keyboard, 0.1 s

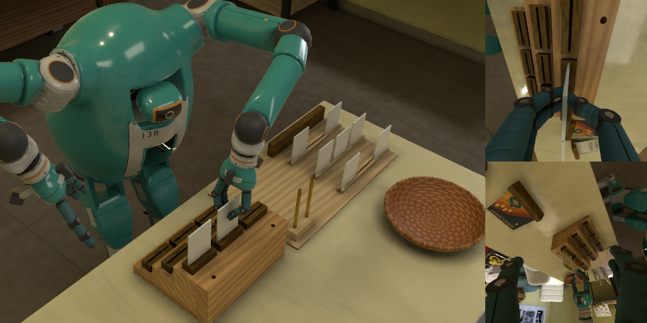R -271 931 930, 46 88 14, -31 1 95, 126, tips 0 -75 146, 12 74 147, -12 74 147. L 21 1057 1080, -17 98 -11, 76 6 -65, 0, tips 0 7 144, 12 -7 146, -12 -7 146. Base. Camera 2025, 3 64 77, 100 -5 0

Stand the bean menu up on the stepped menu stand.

-
